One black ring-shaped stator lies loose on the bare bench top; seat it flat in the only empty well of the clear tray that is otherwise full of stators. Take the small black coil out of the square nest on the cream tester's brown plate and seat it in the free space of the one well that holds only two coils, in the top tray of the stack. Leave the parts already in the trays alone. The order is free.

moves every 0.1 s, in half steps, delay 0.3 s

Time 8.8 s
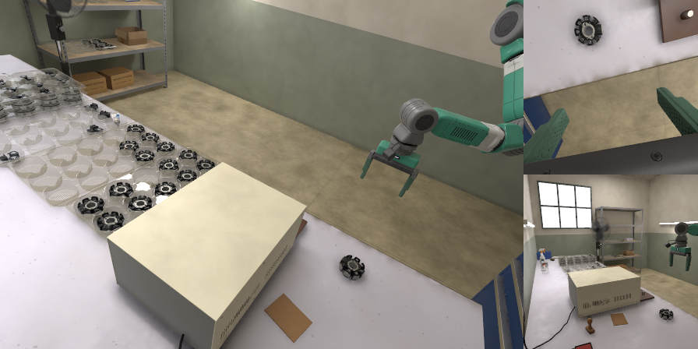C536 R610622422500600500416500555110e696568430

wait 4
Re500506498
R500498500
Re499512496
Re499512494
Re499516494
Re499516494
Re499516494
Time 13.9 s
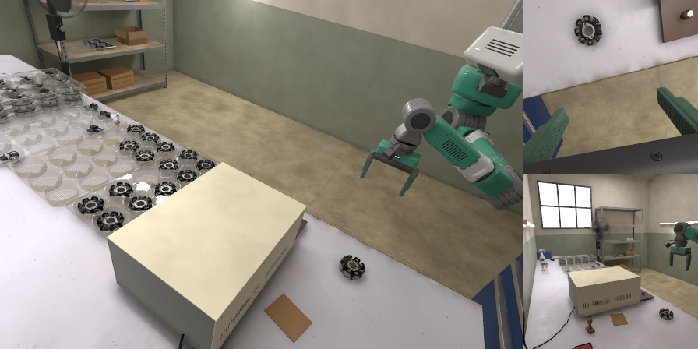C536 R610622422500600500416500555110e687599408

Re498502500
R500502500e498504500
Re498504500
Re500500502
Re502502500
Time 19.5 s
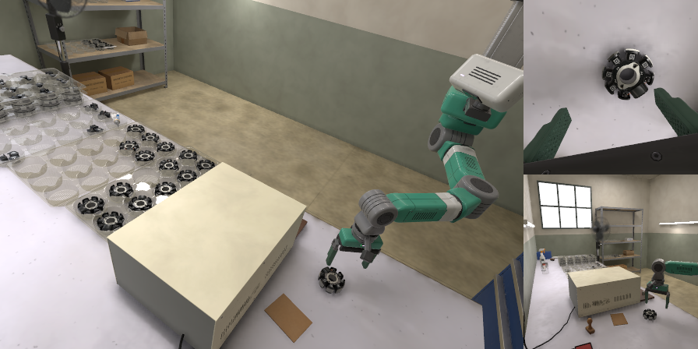C536 R591672384500600500400500497104e673613411

R478522486500530500500
R465534481500546500500e449510521
R463540481500550500500e446512526
R472544485498538500500e453516522
R483544491498522500500e475516516
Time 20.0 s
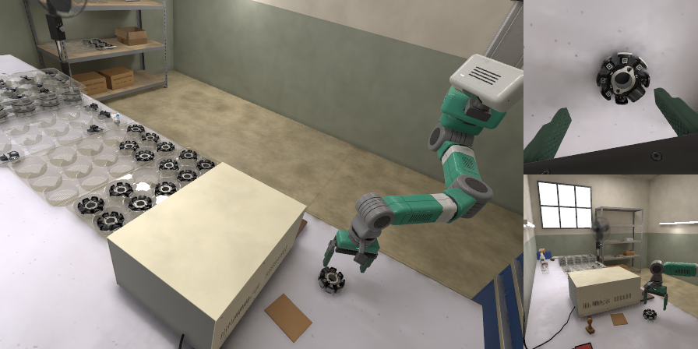C536 R588675383500600500401500510104e670614412

R495538495
R498528498
R500518500
hold
R500502500
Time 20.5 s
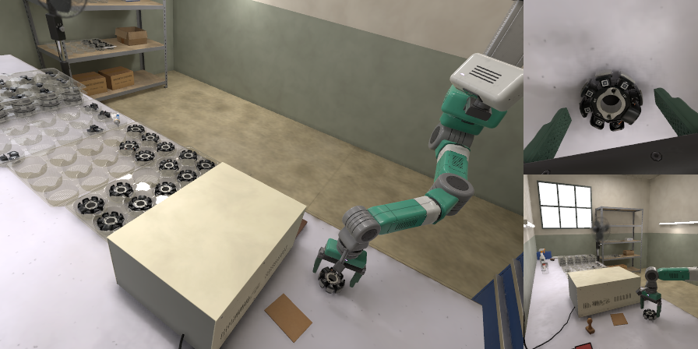C536 R583684380500600500405500532104e661617417

hold
hold
R500500500500500500465
hold
hold
hold
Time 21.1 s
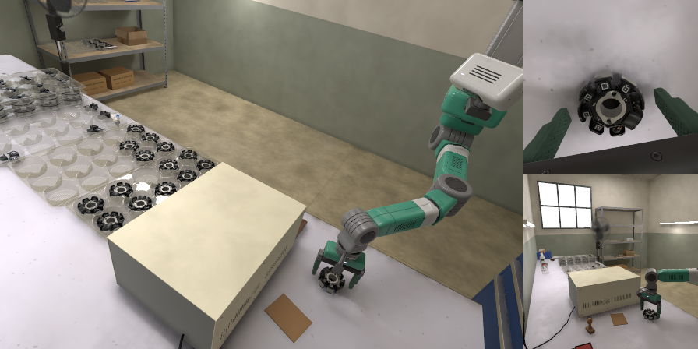C536 R583686380500600500405500532104e661619417

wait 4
R500476500
R502450500
R512422502
R524414502500494500500
R545426509500474500500e562462471
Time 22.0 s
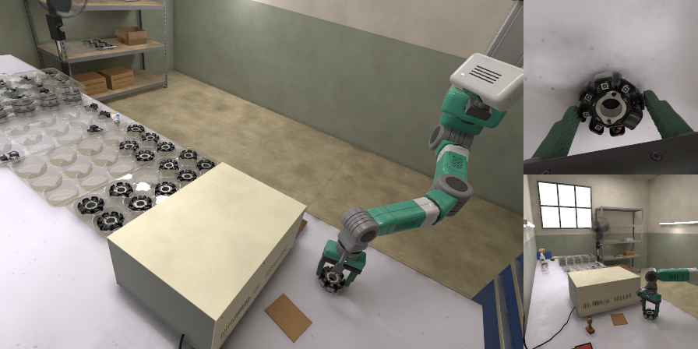C536 R583684380500600500405500532079e661618417

R563446512502450500500
R583466514502434500500
R595476516502428500500
R602484519502426500500
R604486522502426498500e610496486
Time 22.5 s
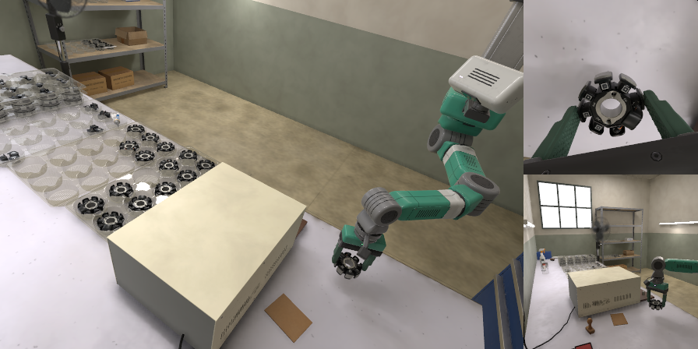C536 R592667382500600499401500511079e672610411

R604484520502428498500e605496491
R602484519502428498500e608492498
R604488520502428500500
R600486519500432500500
R581486515500444500500
